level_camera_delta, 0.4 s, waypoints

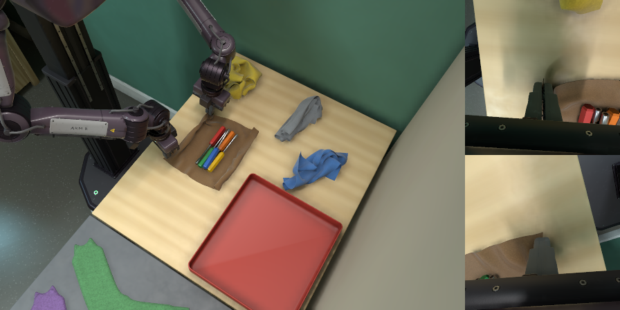R -183 1143 633, 5 100 -3, -65 5 76, 0. L -52 1129 794, -8 100 6, 84 10 -53, 2. Base. Camera 1957, 2 88 48, 100 -2 0

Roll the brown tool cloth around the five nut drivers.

R502496496502490504500 L500500500500500500501 B500500500
